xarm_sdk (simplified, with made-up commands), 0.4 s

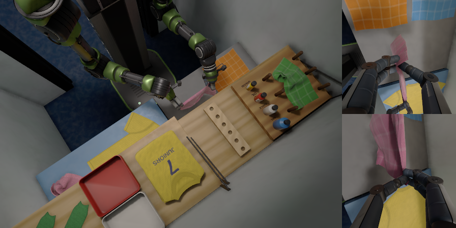R 448 25 174, 56 22 -80, 83 -10 55, 0, tips 0 11 138, 12 17 144, -12 21 146. L 463 214 203, 18 0 -98, 95 -24 18, 0, tips 0 6 141, 12 -7 144, -12 -7 144. Base. Camera 664 -168 1376, -16 10 -98, 57 82 0
right.set_servo_cartesian([447.8, 25.2, 173.9, 145.6, -14.0, 92.5])
right.set_gripper_position(0)
right.move_thumb(0.0, 10.9, 138.5)
right.move_index(11.5, 16.5, 144.1)
right.move_middle(-11.5, 20.7, 145.7)
left.set_servo_cartesian([463.3, 214.5, 202.5, 169.7, -2.7, 76.1])
left.set_gripper_position(0)
left.move_thumb(0.0, 6.1, 140.7)
left.move_index(11.5, -6.5, 144.1)
left.move_middle(-11.5, -6.6, 143.7)
base.move(0.0, 0.0, 0.0)

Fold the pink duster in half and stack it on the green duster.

right.set_servo_cartesian([407.9, 25.8, 139.2, 152.0, -11.5, 91.0])
right.move_thumb(0.0, 17.2, 134.6)
right.move_index(11.5, 9.1, 141.9)
right.move_middle(-11.5, 9.4, 141.5)
left.set_servo_cartesian([423.9, 214.9, 166.4, 173.8, -1.5, 76.1])
left.move_thumb(0.0, -3.0, 136.5)
left.move_index(11.5, 3.8, 139.4)
left.move_middle(-11.5, 1.4, 139.8)
